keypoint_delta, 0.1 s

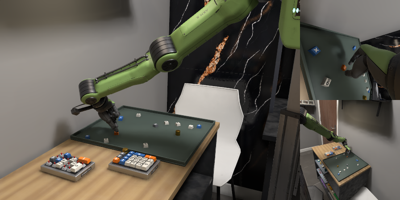R -130 462 1093, 49 87 7, -11 -2 99, 12, tips 15 28 125, 15 66 126, 6 43 74, -10 40 66. Base. Camera 500, 0 31 95, 100 -1 0

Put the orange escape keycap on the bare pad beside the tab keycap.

R500506501499501495498501504t500500500i500499500m500500500r500500500 B500500500
